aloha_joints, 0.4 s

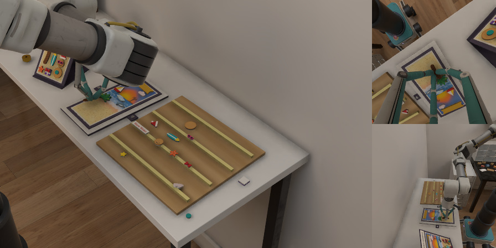R joints 53 0 -96 89 53 -85 62, 399 182 40, -1 -1 -100, 86 52 -1, 4, tips 0 -7 198, 10 6 199, -6 2 198. Torso joints 531. Base. Camera -70 -912 925, 45 62 -65, 81 -59 0
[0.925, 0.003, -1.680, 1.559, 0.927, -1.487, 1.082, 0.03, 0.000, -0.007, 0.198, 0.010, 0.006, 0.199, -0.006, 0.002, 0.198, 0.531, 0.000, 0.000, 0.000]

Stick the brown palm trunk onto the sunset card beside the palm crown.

[0.918, 0.001, -1.681, 1.552, 0.914, -1.479, 1.093, 0.00, 0.000, -0.005, 0.197, 0.006, 0.004, 0.197, -0.005, 0.003, 0.198, 0.531, 0.000, 0.000, 0.000]
